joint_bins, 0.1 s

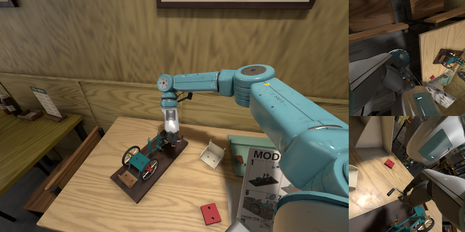R joints 98 43 -105 72 127 -94 -121, 467 -277 152, 0 1 -100, -82 57 1, 1, tips 16 36 124, 16 58 125, 6 45 63. L joints 86 72 -88 71 140 -99 70, 417 365 248, -30 -95 0, 0 0 100, 9, tips 15 -30 124, 15 -64 126, 6 -43 74. Torso joints 285. Base. Head -36 39. Camera 146 -51 592, 63 -46 -62, -59 -81 0

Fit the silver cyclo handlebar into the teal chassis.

129 127 131 126 131 132 140 0 128 128 128 128 128 128 128 128 128 128 128 128 128 128 128 128 23 128 128 128 128 128 128 128 128 128 128 128 128 128 128 128
